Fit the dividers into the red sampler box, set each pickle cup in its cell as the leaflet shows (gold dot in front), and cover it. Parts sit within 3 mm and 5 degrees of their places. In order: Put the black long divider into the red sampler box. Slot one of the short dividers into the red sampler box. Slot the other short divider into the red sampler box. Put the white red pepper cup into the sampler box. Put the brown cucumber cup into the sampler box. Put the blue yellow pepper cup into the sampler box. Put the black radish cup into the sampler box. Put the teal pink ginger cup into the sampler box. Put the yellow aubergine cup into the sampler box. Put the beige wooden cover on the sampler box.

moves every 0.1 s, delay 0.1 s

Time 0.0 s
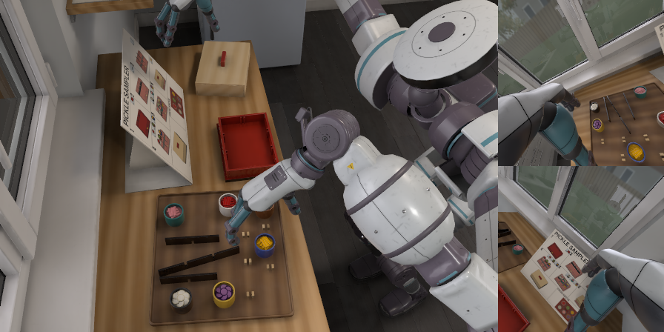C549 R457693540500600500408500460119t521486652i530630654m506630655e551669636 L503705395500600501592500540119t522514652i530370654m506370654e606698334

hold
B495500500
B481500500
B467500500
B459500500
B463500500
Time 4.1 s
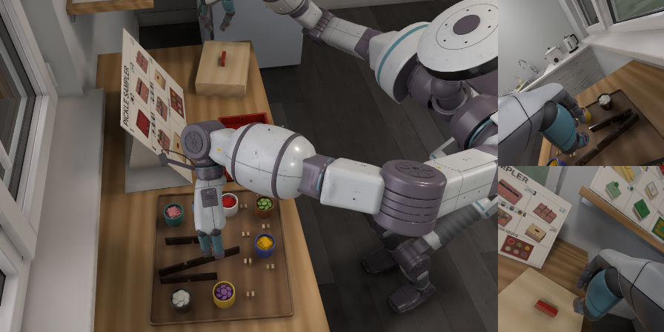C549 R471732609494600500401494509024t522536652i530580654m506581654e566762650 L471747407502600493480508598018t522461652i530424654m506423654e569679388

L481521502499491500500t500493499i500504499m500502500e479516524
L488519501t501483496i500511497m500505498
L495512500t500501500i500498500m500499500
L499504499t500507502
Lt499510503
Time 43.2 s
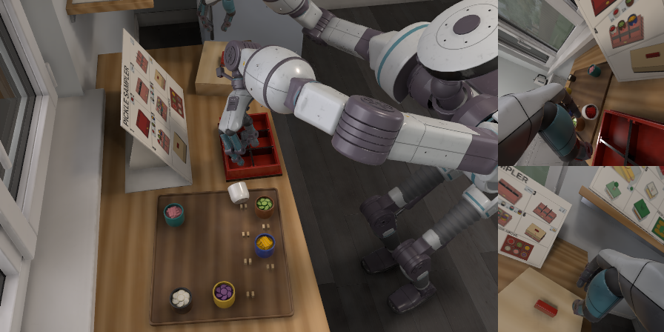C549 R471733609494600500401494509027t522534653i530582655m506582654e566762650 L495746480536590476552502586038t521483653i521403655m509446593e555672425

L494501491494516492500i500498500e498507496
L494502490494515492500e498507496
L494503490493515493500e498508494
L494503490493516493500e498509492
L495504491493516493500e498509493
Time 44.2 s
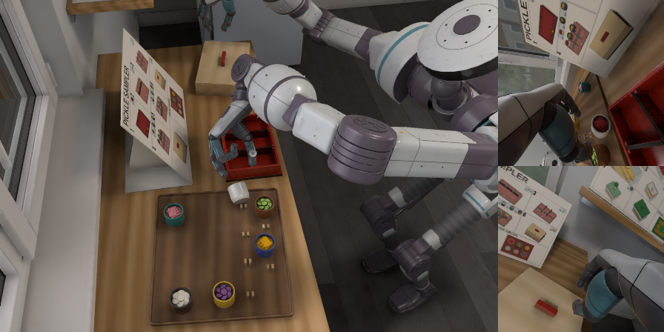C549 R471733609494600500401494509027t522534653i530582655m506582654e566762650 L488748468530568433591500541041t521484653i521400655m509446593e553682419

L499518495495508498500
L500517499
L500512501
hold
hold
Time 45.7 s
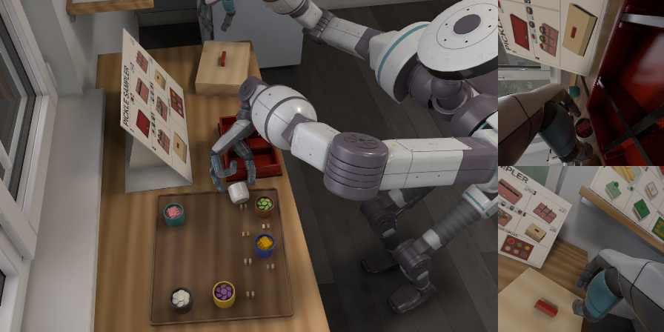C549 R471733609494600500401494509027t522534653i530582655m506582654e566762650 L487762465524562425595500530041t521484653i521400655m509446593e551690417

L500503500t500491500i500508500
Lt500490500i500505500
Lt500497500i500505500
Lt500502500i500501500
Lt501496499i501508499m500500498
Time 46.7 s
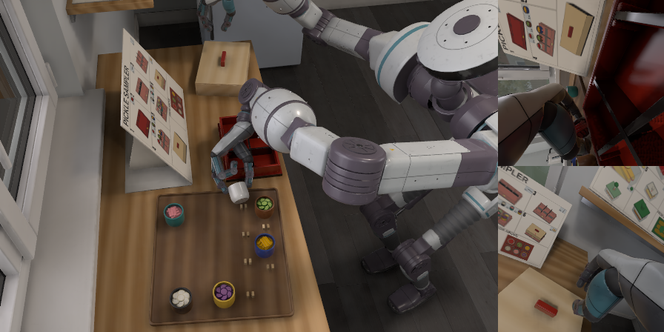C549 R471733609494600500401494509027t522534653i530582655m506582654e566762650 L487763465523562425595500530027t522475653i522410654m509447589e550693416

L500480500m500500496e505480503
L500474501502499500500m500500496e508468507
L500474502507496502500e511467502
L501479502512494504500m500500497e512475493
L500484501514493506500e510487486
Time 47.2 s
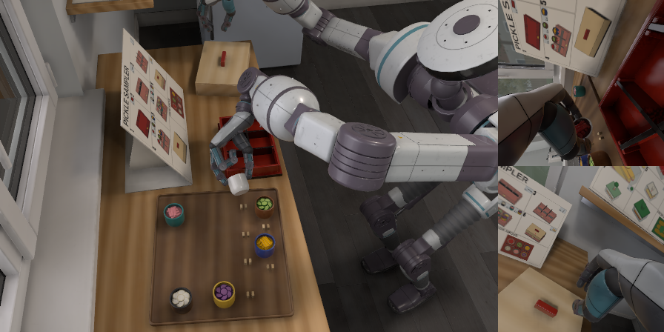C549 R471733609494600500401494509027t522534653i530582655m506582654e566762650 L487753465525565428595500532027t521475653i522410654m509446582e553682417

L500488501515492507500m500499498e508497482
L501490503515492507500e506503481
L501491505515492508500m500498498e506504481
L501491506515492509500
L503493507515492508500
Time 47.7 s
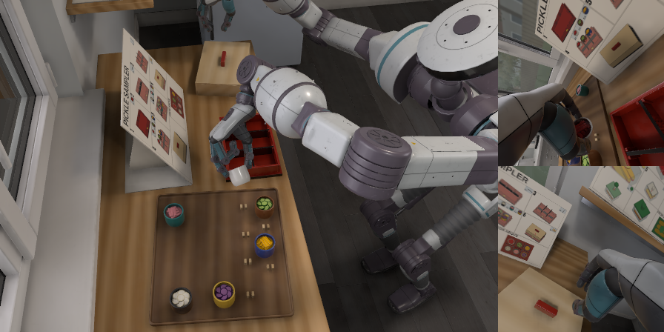C549 R470733609494600500401494509027t522534653i530582655m506582654e566762650 L488747468523585452589501545027t521475653i522410654m509445579e558679408

L503495507514492509500
L502496507513492510500
L502497508513492510500
L503498508513492510500e505506486
L504499508513492510500
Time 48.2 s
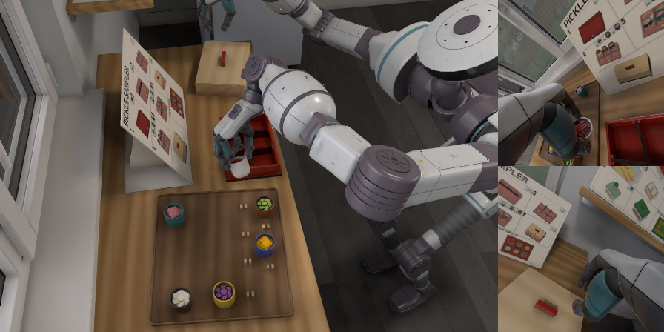C549 R471733609494600500401494509027t522534653i530582655m506582654e566762650 L488745473512597479581502558028t521475653i522410654m509444578e560684399

L504499509513492511500
L504500509512492511500
L503500509512492512500
L503500509512492512500e504508489
L504501509511492513500
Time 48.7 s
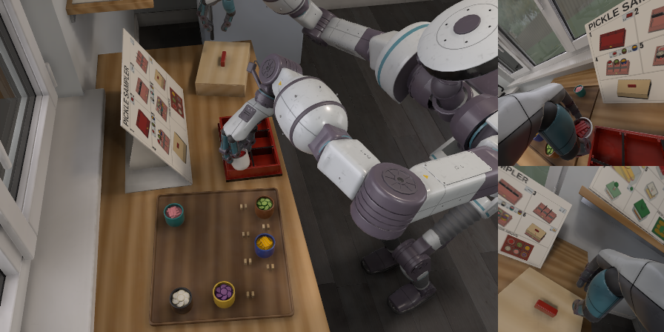C549 R471733609494600500401494509027t522534653i530582655m506582654e566762650 L490745479493600503571503571028t521475653i522410654m509444578e562689392

L505501510510492513500
L504501513509493512500
L503502515506496508500
L502502515
L501502509
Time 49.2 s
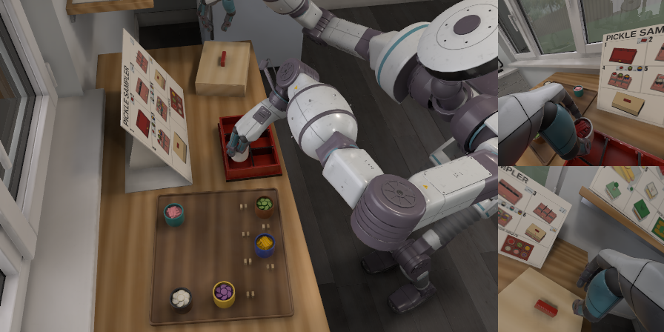C549 R471732609494600500401494509027t522534653i530582655m506582654e566762650 L491745485471594518561504580028t521475653i522410654m509444578e562693390

hold
L500501499
hold
L500500500
hold
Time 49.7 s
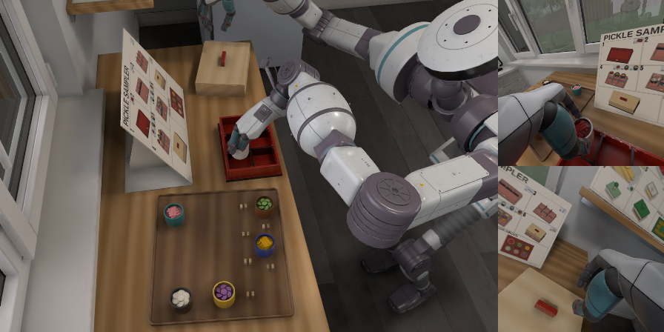C549 R471733609494600501401494509027t522534653i530582655m506582654e566762650 L491746488471594518560504580028t521475653i522410654m509444578e561694391

L500500500
L500504498502500499500
L499508496504501498500
L499514497e502510492
L500517499e500508496
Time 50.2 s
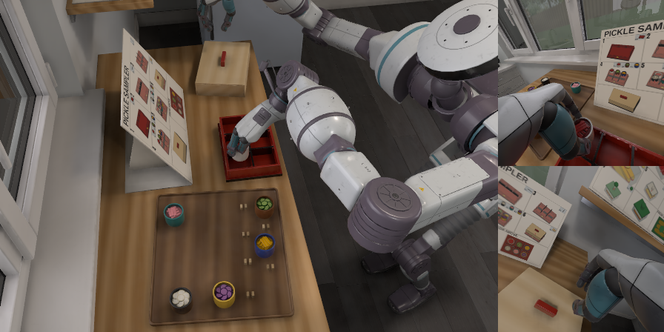C549 R471733609494600500401494509027t522534653i530582655m506582654e566762650 L491748487473594521561500579028t521475653i522410654m509444578e561696390

L501519501e499508499
L500517501e499507498
L500513500
L500510500t502486498i502514498
L500506500t501495499i501505499
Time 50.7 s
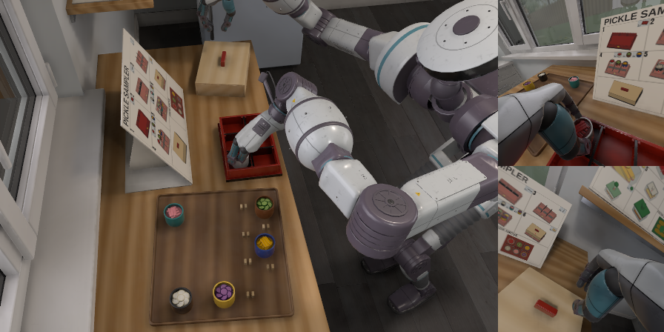C549 R471733609494600500401494509027t522534653i530582655m506582654e566762650 L491757487473594522561500579028t521475653i522410654m509444578e561700389

Lt500501500i500499500
hold
L501500500t500501500
Li500499500
Lt500503500i500497500
Lt500504500i500496500
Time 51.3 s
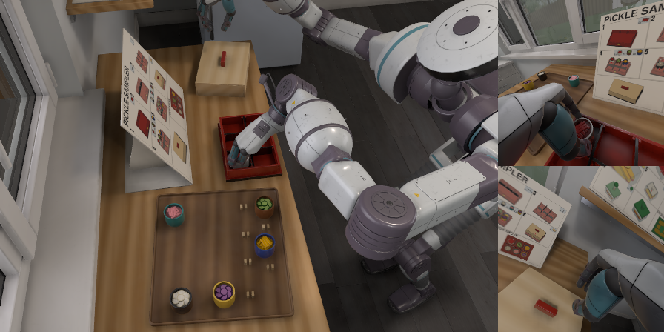C549 R471733609494600500401494509027t522534653i530582655m506582654e566762650 L491758487473594522561500579031t521478653i522408655m509444578e561701389

hold
L500499500m500501506
L500493500m500502509
L500486499t500501500i499498500m500501510
L503477493499500498500t500503500i499496500m500500507
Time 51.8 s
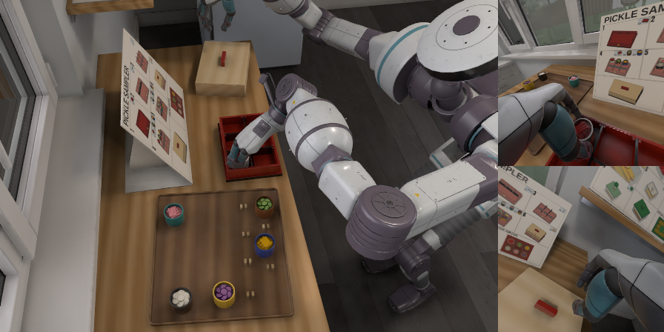C549 R471733609494600500401494509027t522534653i530582655m506582654e566762650 L491757487473594522561500579036t521481653i522404655m509446584e561701389

L506473484498500496500m500500505e511482490
L510477471496500494500i500498500m500500503e516480485
L514486460493500491500m500500502e520484478
L517494455492500490500e521489477
L517497455492500489500e524481478
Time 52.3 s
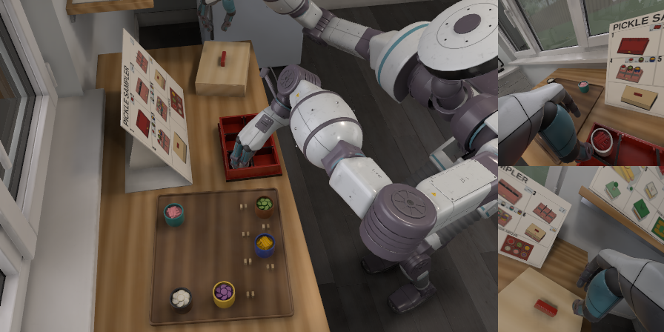C549 R471733609494600500401494509027t522534653i530582655m506582654e566762650 L495746475481597516561499579041t521484653i521400655m509446592e567693382

L517500455492500489500e526473482
L516501456493500490500e525481481
L515508462494500492500e519494483
L511514469496500494500
L506516483
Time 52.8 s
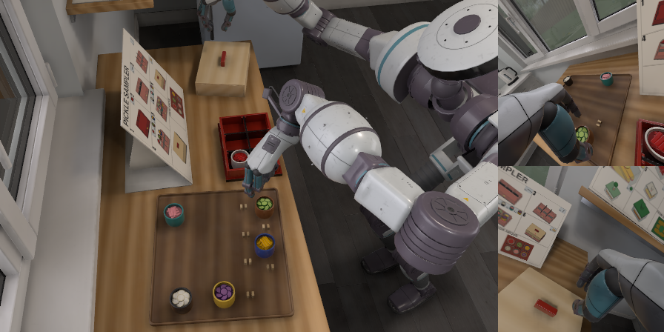C549 R471732609494600500401494509027t522534653i530582655m506582654e566762650 L505747452497600503561499579041t521484653i521400655m509446593e580685371

L502514494499500499500
L500508500
L499504501
hold
hold
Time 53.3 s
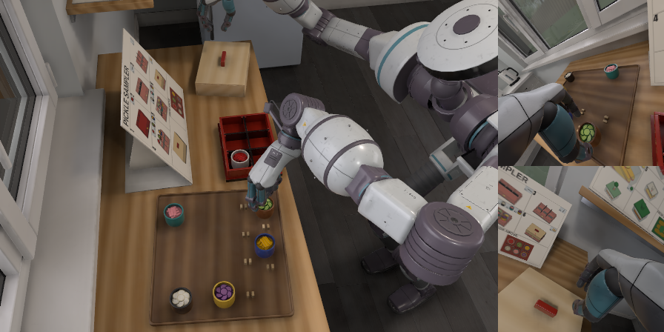C549 R471733609494600500401494509027t522534653i530582655m506582654e566762650 L506753447500600501562499579041t521484653i521400655m509446593e581688369

hold
L500505501
L500510502
L499513501
L499512500
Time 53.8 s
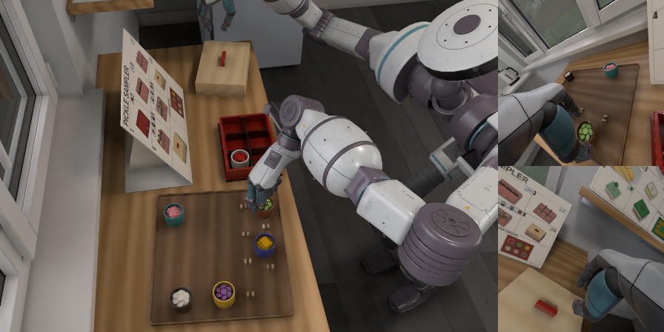C549 R471733609494600500401494509027t522534653i530582655m506582654e566762650 L506755447500600501562499579041t521484653i521400655m509446593e580689369

L500510500
L501508500t500498500i500502500e499501501
L500505500t500494500i500505500
L500502500t500491500i501509500
Lt500495500i500505500
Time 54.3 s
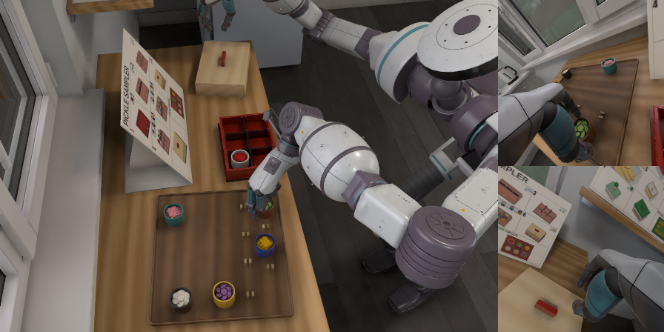C549 R471733609494600500401494509027t522534653i530582655m506582654e566762650 L506760447500600501562499579038t521482653i521402655m509446593e580691369

Lt500497500i501505500
Lt500502500i500501500
Lt501495499i501507499m500500499
Lt501487498i502514498m500501496
Lt501482497i502518496
L500499500i502517497m500500496
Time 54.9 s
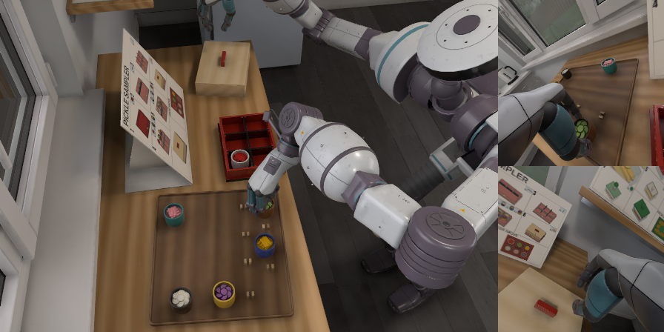C549 R471733609494600500401494509027t522534653i530582655m506582654e566762650 L506760447500600501562499579028t522476653i522410654m509446590e580691369

L500495500t501481497i502518497m500500496
L500488500m500500496
L500478501m500500496
L499470503i503518496m500500496e503482505
L496466513
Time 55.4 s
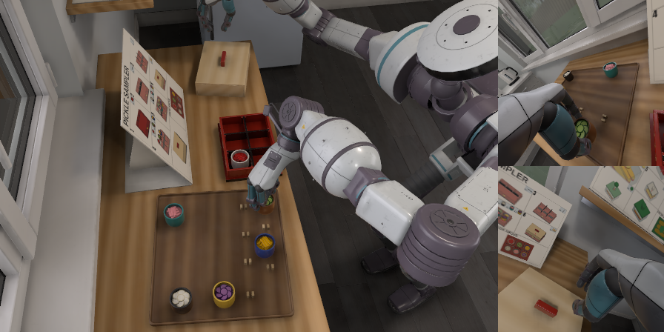C549 R470733609494600501401494509027t522534653i530582655m506582654e566762650 L506754447500600501562499579027t522476653i522410655m509446584e580689369

L492465526t501483497m500500497
L488474538
L484484545i502517497m500499498e473487539
L483492548e471490543
L484496549e472493544
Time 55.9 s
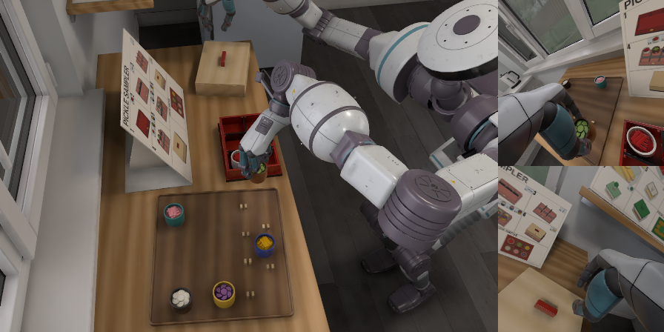C549 R471733609494600501401494509027t522534653i530582655m506582654e566762650 L500740465500600501562499579028t522476653i522410655m509446580e573681382

L485499549i502517496m500499499
L485500549t501484497
L484501549i502516497e477500546
L484502549i502516497e480499546
L486503545500500501500t501482496i502518496e482503543
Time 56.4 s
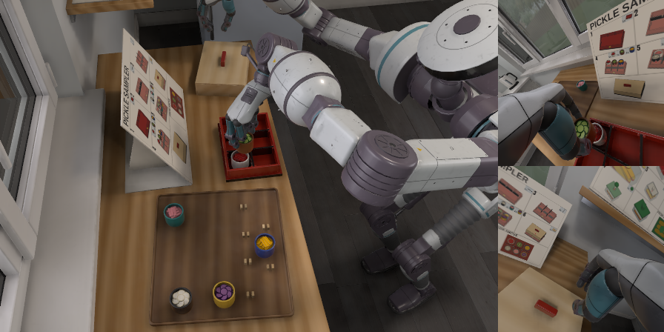C549 R470733609494600501401494509027t522534653i530582655m506582654e566761650 L492740491501600501561499579028t522476653i522410655m509445579e559679406

L488505539t501482497e486504536
L492508525
L496510512
L499508502
L500504499
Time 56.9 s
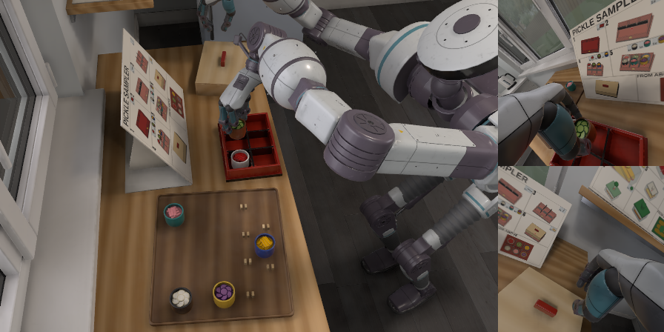C549 R471733609494600501401494509027t522534653i530582655m506582654e566762650 L488744506501600500561499579028t522476653i522410655m509445579e552681423

hold
hold
hold
L499505500
L498511500
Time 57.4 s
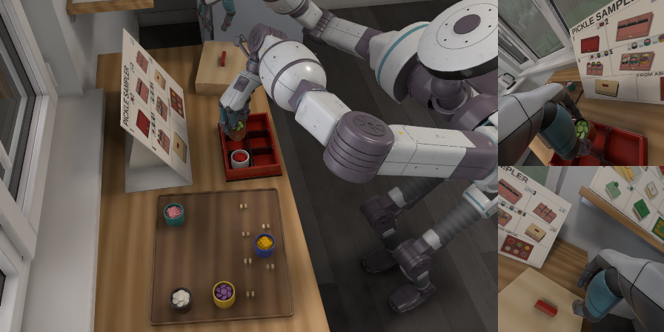C549 R471733609494600500401494509027t522534653i530582655m506582654e566762650 L488745506500600501561499579028t521476653i522410655m509445579e552682422

L499517500
L500519500
L500518500e498507499
L500516500e498505501
L500513500
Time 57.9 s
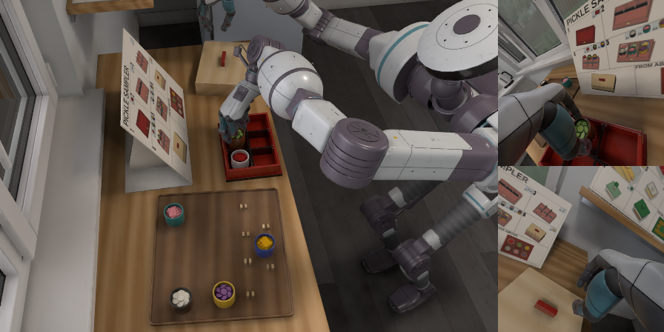C549 R470733609494600500401494509027t522534653i530582655m506582654e566762650 L487754506500600501561499579028t522476653i522410655m509445579e550686422

L500510500t501486498i502513498
L500506500t500495499i500504499
L500503500t500501500i500499500
hold
Lt500501500
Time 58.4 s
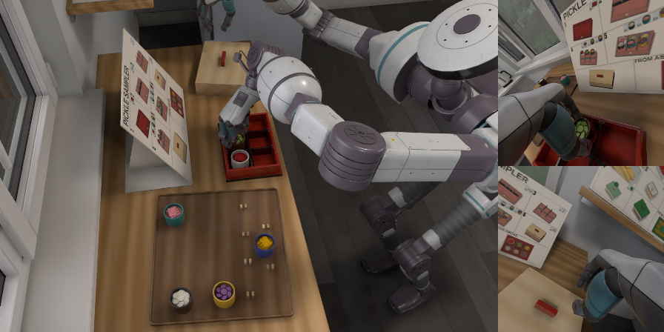C549 R471733609494600500401494509027t522534653i530582655m506582654e566762650 L487758506500600501561499579031t521478653i522408655m509445579e549689422

Lt500501500i500499500
Lt500503500i500497500
Lt500505500i499494500m500501504
Lt500503500m500501508
Lt500501500i500498500m500502509
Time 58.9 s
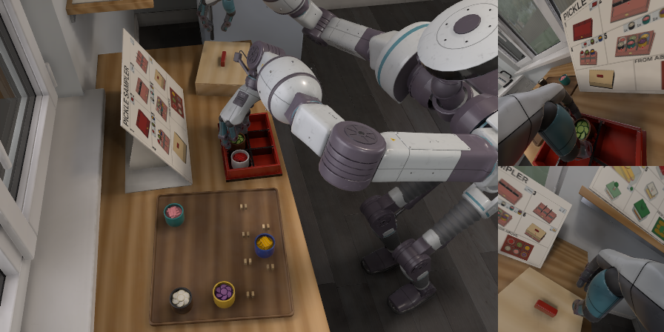C549 R471733609494600500401494509027t522534653i530582655m506582654e566762650 L487758506500600501561499579037t521482653i521404655m509445581e549689422

L500494500m500500508
L500487500m500500506
L502479493t500502500i500497500m500499504
L504474483e510484485
L507477469t500502500e514485473
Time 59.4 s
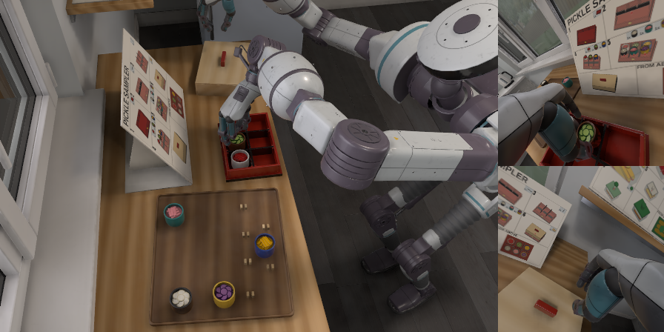C549 R470733609494600500401494509027t522534653i530582655m506582654e566762650 L488752504500600501561499579039t521483653i521402655m509446592e550686421

L509485457e517491461
L510492450e519496456
L511497449e521499455
L511499450e523501455
L511499450e524501458
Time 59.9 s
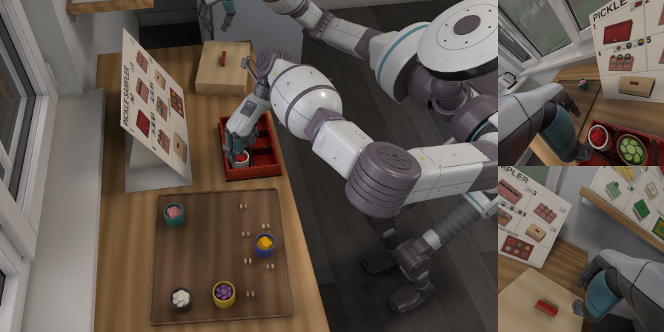C549 R471733609494600500401494509027t522534653i530582655m506582654e566762650 L493746480500600501562499579041t521484653i521400655m509446592e560682401

L511500449e526501459
L511500449e528501460
L510500449e529504461
L510500449e531503463
L511501449
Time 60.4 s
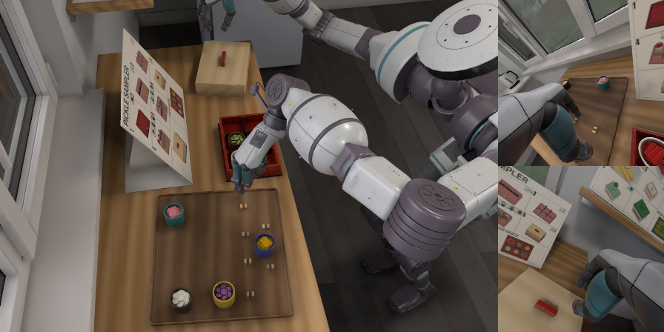C549 R471733609494600500401494509027t522534653i530582655m506582654e566762650 L498745453500600501562499579041t521484653i521400655m509446592e574683378

L511500450
L511502450e534508467
L510503450e535506470
L510507455e532508474
L509512461e527511478
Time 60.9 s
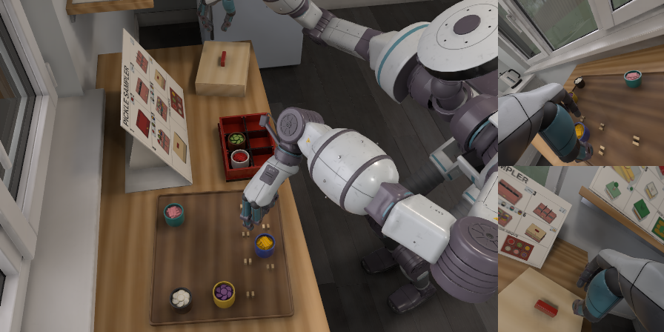C549 R471733609494600500401494509027t522534653i530582655m506582654e566762650 L503747426500600501562500579041t521484653i521400655m509446592e593687360

L505515475e517509486
L502516490e505509494
L500512499e499505499
L499506501e498501501
Le498502501
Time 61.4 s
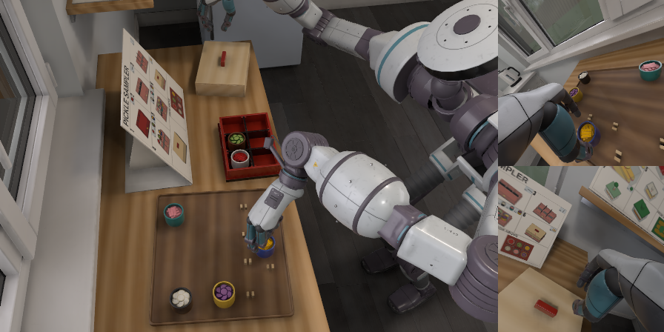C549 R470733609494600500401494509027t522534653i530582655m506582654e566762650 L505753417500600501561500579041t521484653i521400655m509445592e600691353

hold
hold
hold
L500504500
L501507499
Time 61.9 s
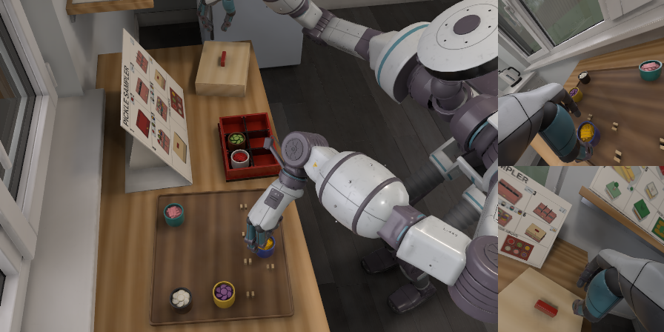C549 R471733609494600500401494509027t522534653i530582655m506582654e566762650 L505754417500600501561500579041t521484653i521400655m509446592e600692353

L501510499
L500511499
L500510500
L500508500t500498500i500502500
L500505500t500494500i500505500
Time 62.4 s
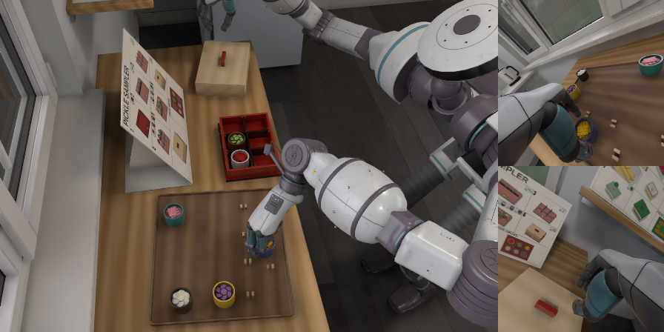C549 R471733609494600500401494509027t522534653i530582655m506582654e566762650 L505759417500600501561500579041t521484653i521400655m509445592e600695352

L500503500t500491500i501508500
Lt500496500i500505500e500497501
Lt500497500i500505500
hold
Lt500491499i501510499m500500498
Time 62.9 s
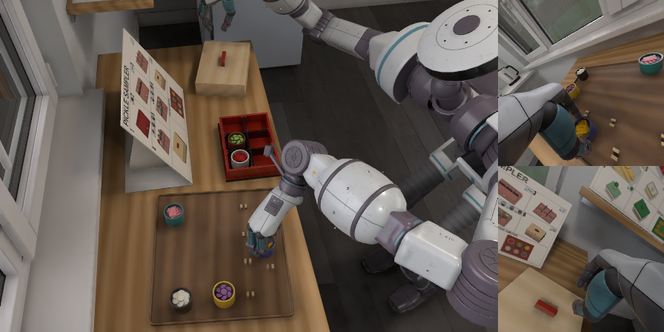C549 R471733609494600500401494509027t522534653i530582655m506582654e566762650 L505760417500600501561500579031t521478653i522407655m509446592e600694352

Lt501484497i502516497m500501496
Lt502482496i503518496
L500499500t502480496i503520496m500500496
L500494500m500500496
L500487500m500500496
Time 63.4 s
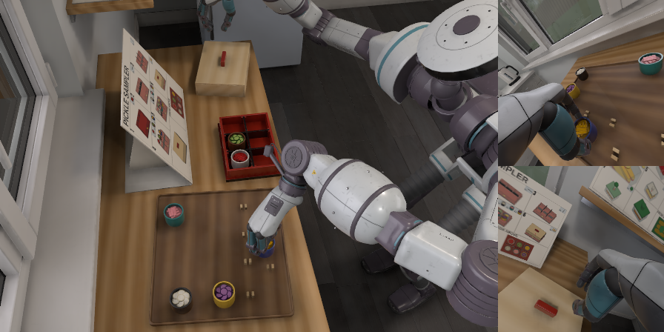C549 R471733609494600500401494509027t522534653i530582655m506582654e566762650 L505760417500600501561500579028t521476653i522410655m509446587e600694352

L500477501m500500496
L499469504e501485504
L497465516m500500496e492480512
L494467530e482479519
L492476542e472481527
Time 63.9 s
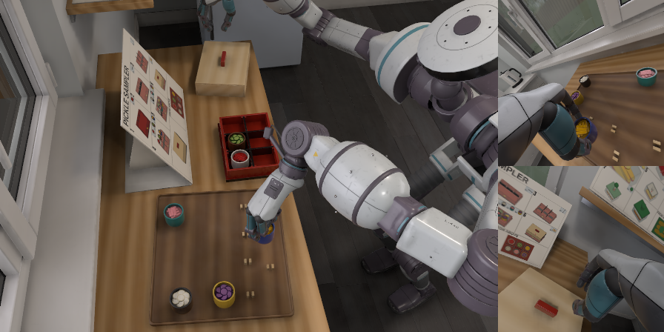C549 R471732608494600501401494509027t522534653i530582655m506582654e566762650 L505746421500600501561500579028t521476653i522410655m509446581e599688354

L490485548i502519496m500499498e467485531
L489494551e465489533
L489497551e465492535
L490499551e466493537
L491500551e468495537
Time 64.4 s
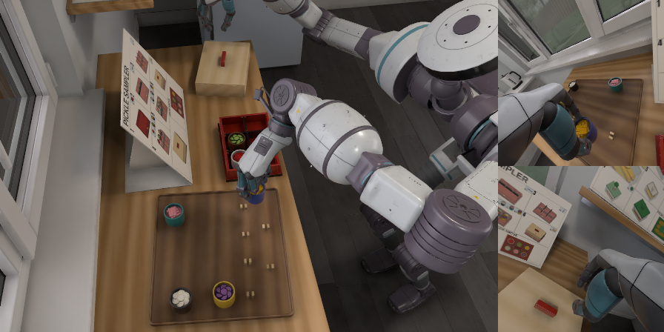C549 R471733609494600501401494509027t522534653i530582655m506582654e566761650 L500740447500600500561500579028t521476653i522410655m509445579e583681371

L490499551e469496539
L490500551e471496540
L490500552e473495542
L490499552e474497544
L490499551e476499544
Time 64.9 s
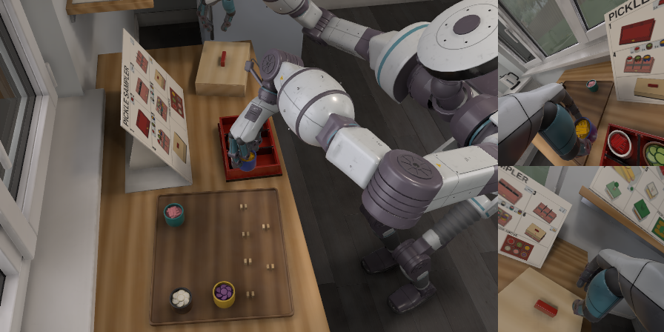C549 R471733609494600501401494509027t522534653i530582655m506582654e566761650 L495740475500600500561499579028t521476653i522410655m509445579e566678392

L490500551e478500544
L490500551e480500546
L490500551e482500547
L490500551e484501548
L491501551e486503547
